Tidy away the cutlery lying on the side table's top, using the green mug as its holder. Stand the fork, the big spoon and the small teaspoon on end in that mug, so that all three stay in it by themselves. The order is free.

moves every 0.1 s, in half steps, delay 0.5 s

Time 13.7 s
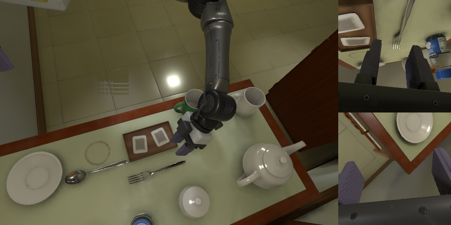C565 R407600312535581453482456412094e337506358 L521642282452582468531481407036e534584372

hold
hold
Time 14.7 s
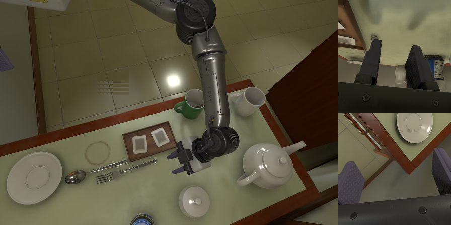C565 R406600312535581453482456412094e337506358 L519649273445582481534500406036e527587358

L442502501
L452504502
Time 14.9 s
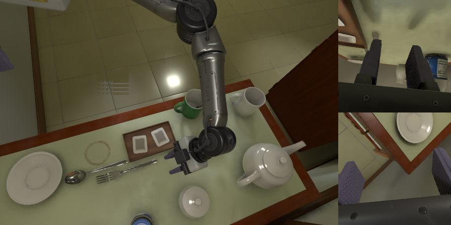C565 R407600312535581453482456412094e337506358 L516649273444581480534500406036e527586359

L470502500
hold
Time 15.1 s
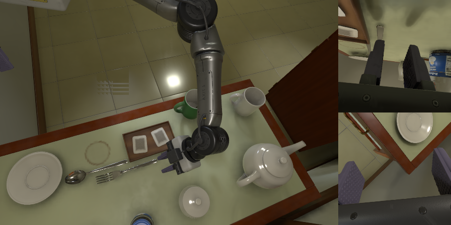C565 R406600312535581453482456412094e337506358 L508648273440577479534500406022e528587360

L500500500
hold
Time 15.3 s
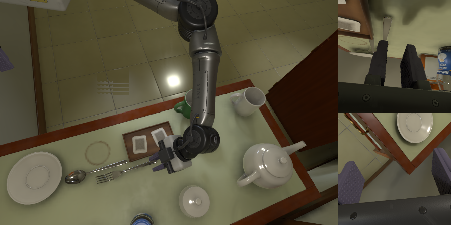C565 R406600312535581453482456412094e337506358 L503648273439576478534500406022e528587361

L499504499
L486516495e494500489
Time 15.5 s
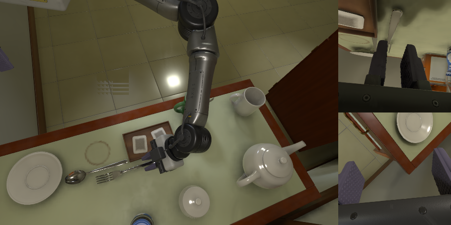C565 R406600312535581453482456412094e337506358 L497649273439576478534500406022e528587361

L471528490e488502478
L467532489
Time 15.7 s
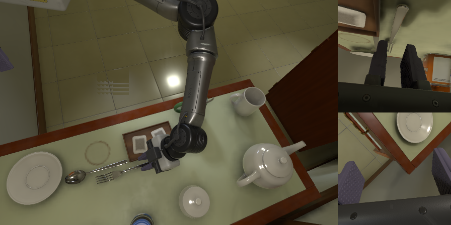C565 R407600312535581453482456412094e337506358 L496649273439576478534500406022e528587361

L474532490
L486522495
L494512497
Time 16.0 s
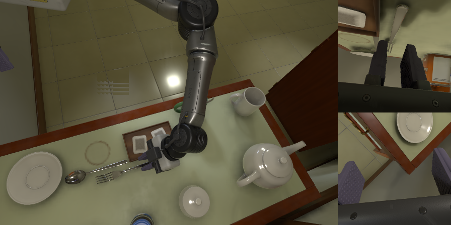C565 R407600312535581453482456412094e337506358 L496649273439576478534500406022e528587361

L500504500
hold
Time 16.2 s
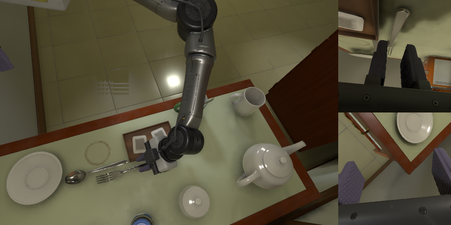C565 R407600312535581453482456412094e337506358 L493652272439576478534500406022e526587357

L500504500500500500478
hold
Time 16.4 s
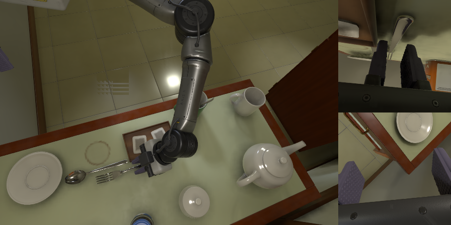C565 R406600312535581453482456412094e337506358 L491655271439576478534500406022e526588356

hold
hold
